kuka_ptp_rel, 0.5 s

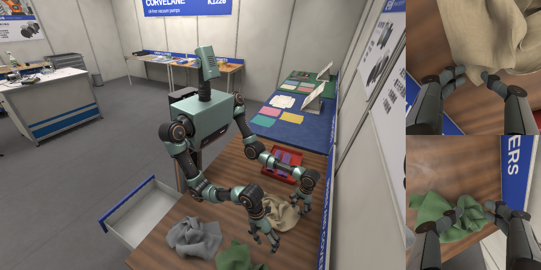R joints 21 -4 109 -4 -106 -2, 573 -217 957, 40 1 -91, 91 1 40, 40, tips 0 -29 146, 12 28 147, -12 28 146. L joints 37 -9 61 -8 -97 -12, 601 155 822, 0 0 -100, -96 29 0, 27, tips 0 22 145, 12 -21 147, -12 -21 147. Torso joints 733. Base. Camera 647 -645 1716, -58 61 -55, 73 68 -2

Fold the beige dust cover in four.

R: GRIP(39.7)
L: PTP_REL {A1 -0.04, A2 0.09, A3 -1.08, A4 0.09, A5 1.10, A6 0.10}
L: GRIP(27.4)
